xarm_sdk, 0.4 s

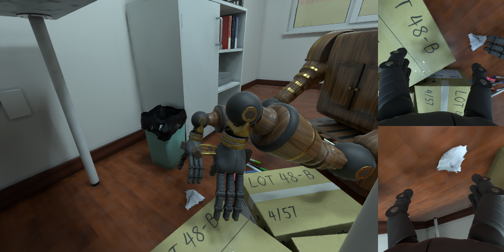R 768 -39 102, 32 32 -89, -38 91 19, 120, tips 0 -70 145, 23 68 147, 0 68 147, -23 68 146. L 693 199 232, 21 0 -98, 0 -100 0, 126, tips 0 76 145, 23 -74 147, 0 -74 147, -23 -74 147. Camera 791 538 585, -7 -91 -41, -99 10 -5
right.set_servo_cartesian([767.8, -39.3, 101.8, 167.8, 24.2, -162.5])
right.set_gripper_position(808)
right.move_thumb(0.0, -69.6, 144.7)
right.move_index(23.0, 67.9, 146.6)
right.move_middle(0.0, 67.9, 146.6)
right.move_ring(-23.0, 68.3, 146.2)
left.set_servo_cartesian([693.0, 198.9, 231.8, 179.9, -11.9, 0.0])
left.set_gripper_position(850)
left.move_thumb(0.0, 75.8, 144.9)
left.move_index(23.0, -74.1, 146.5)
left.move_middle(0.0, -74.1, 146.5)
left.move_ring(-23.0, -74.1, 146.5)

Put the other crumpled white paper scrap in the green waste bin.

right.set_servo_cartesian([761.9, -10.8, 72.1, 170.5, 25.0, -161.2])
right.set_gripper_position(730)
right.move_thumb(0.0, -63.6, 144.7)
right.move_index(23.0, 61.9, 146.7)
right.move_middle(0.0, 62.0, 146.6)
right.move_ring(-23.0, 61.1, 146.2)
left.set_servo_cartesian([691.9, 199.8, 231.2, 179.9, -11.9, 0.0])
